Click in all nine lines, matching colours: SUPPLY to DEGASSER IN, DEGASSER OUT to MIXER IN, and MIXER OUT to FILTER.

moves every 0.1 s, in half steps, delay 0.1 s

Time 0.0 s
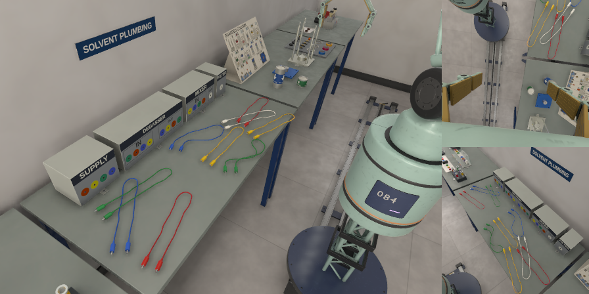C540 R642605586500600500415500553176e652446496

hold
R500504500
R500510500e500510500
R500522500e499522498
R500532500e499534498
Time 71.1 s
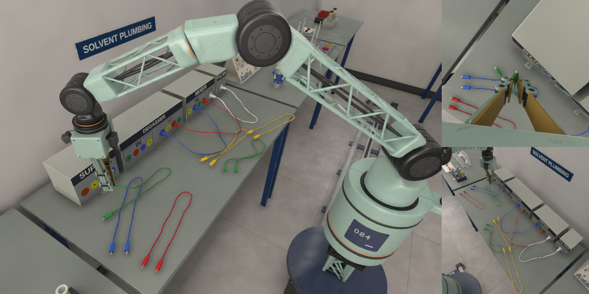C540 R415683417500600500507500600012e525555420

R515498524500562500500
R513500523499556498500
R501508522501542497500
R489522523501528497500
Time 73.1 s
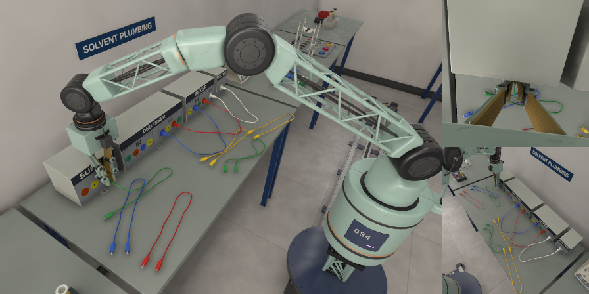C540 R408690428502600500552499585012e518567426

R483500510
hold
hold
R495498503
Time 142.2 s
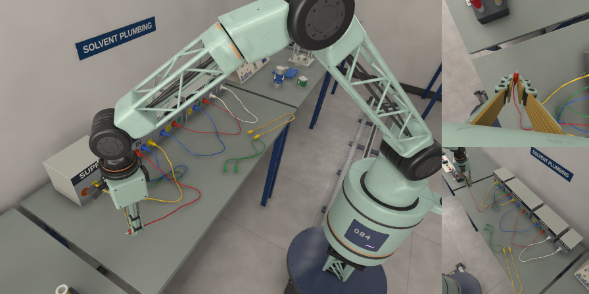C540 R440683378502600499458501591012e538540400

R420502566502568504500
R420502566502566504500
R422504565502566504500
R423504562502566504500
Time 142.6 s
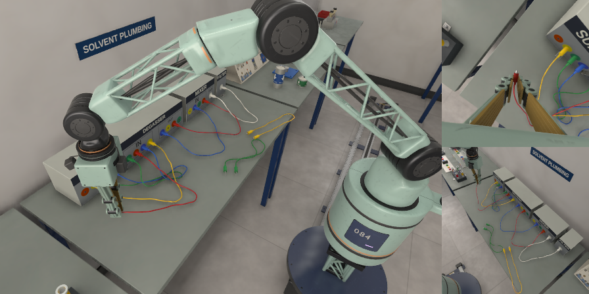C540 R423683392502600499509500600012e528552407

R426504559502562504500
R436512552502548504500
R446520541502532504500
R455530532502516504500
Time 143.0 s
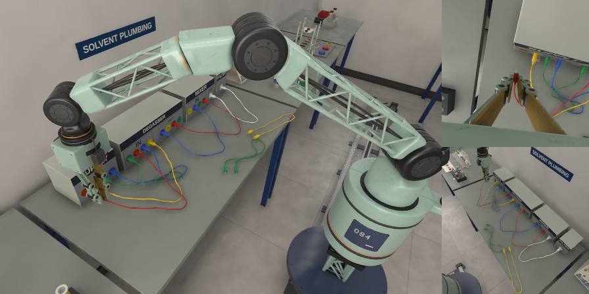C540 R408684404502600499548500588012e518566414

R465534523502506504500
R475526514
R487514506
R495506503
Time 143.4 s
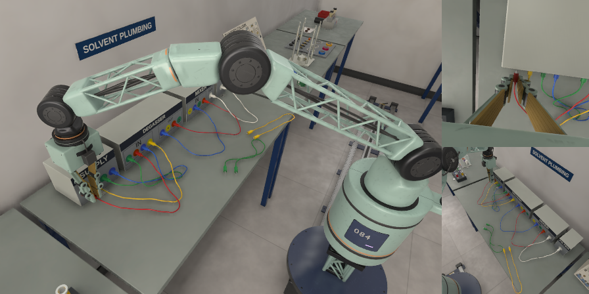C540 R401690409501600500553500585012e514573415

R496504502
hold
hold
hold
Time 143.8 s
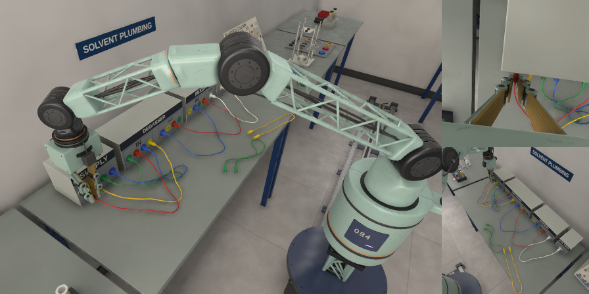C540 R401690409500600500553500585012e514573415

R496500502
R492500506
R488500508
R488502508
R486502509
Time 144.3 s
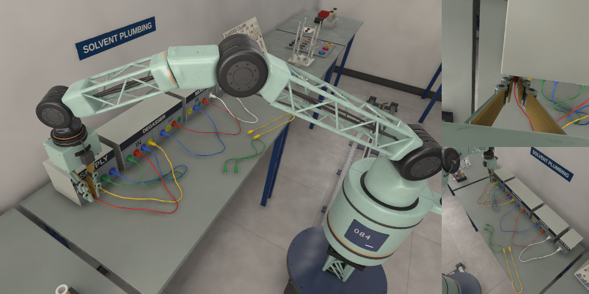C540 R399690410500600500553500585012e513576416

R485500509
R483500510
R481500511
hold
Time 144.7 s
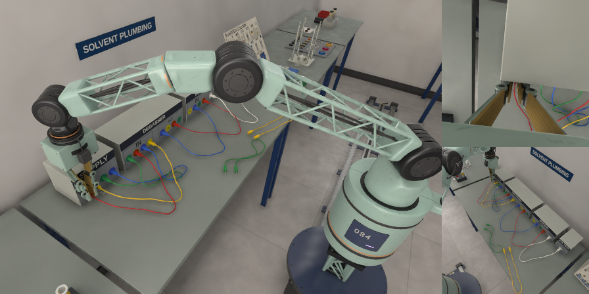C540 R397690412501600500553500585012e511581417

hold
R496500502
R501500497
R504500498
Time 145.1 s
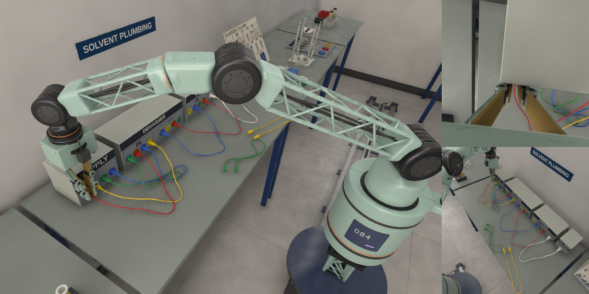C540 R397691412500600500553500585012e512578417

hold
hold
R502498499501500497518
hold
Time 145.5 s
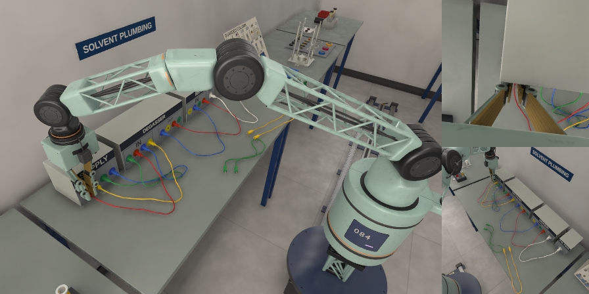C540 R397691412499600500552500585012e512579417

hold
hold
hold
hold
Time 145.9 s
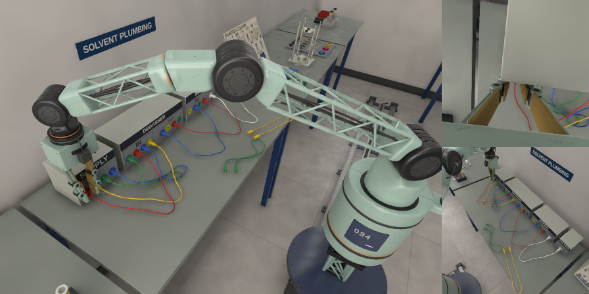C540 R397690411500600500552500585030e512579416

R505498497
R512492492
R525480484
R539472480
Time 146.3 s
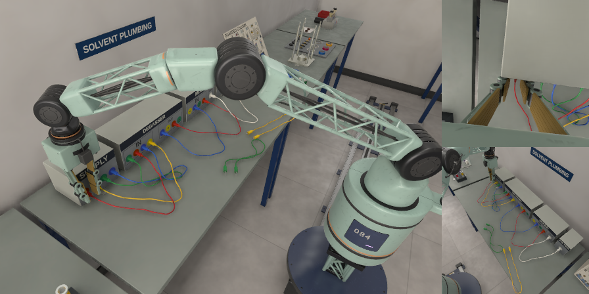C540 R400689410500600500552500585030e514574415

R556470487500496500500
R563474503500492500500
R571484529499488498500
R575494551499484498500
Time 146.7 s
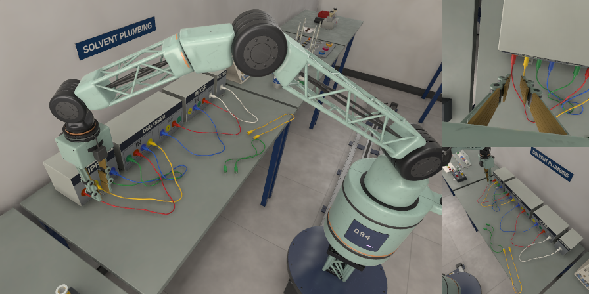C540 R414684410499600501547500588030e524556416

R579502565499480498500
R581498568499478498500
R579500569500478496500
R581502570502480495500
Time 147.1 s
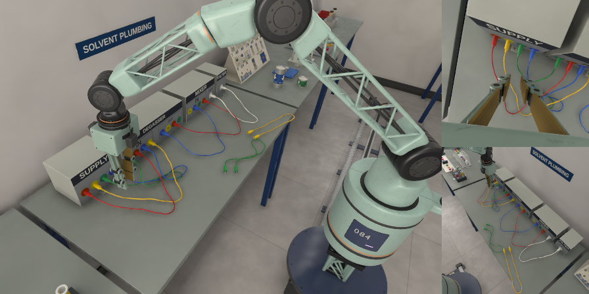C540 R431684425498600500532501595030e535541425

R581502570502480495500
R581500570500480496500
R580502571501480497500
R579502569503478496500
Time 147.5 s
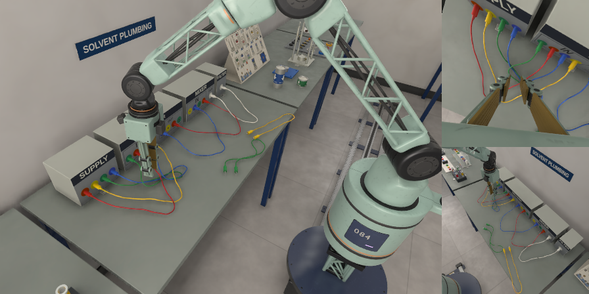C540 R449685440498600499517501598030e546530433

R579502569503478496500
R580504571502480495500
R581502570502480495500
R579502569503478496500
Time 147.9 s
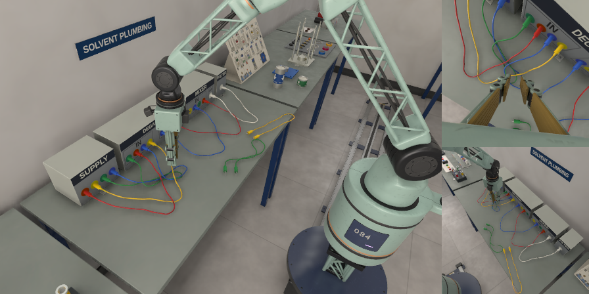C540 R467685456498600499501501600030e555522441

R579502569503478496500
R580502571503480496500
R581502570503480496500
R581502568501480497500
